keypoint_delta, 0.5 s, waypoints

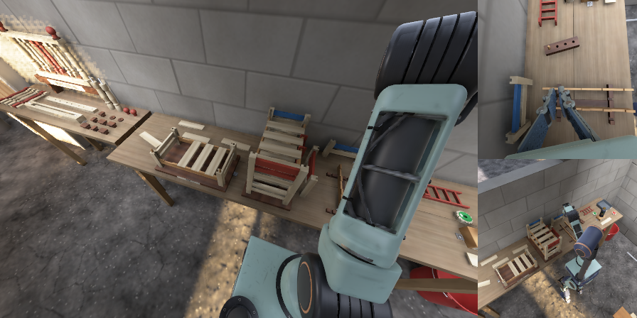R 565 538 392, 35 94 -2, -7 1 -100, 9. Base. Camera 713, 0 80 61, 100 0 0

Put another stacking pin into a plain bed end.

R321419543499501491500501508
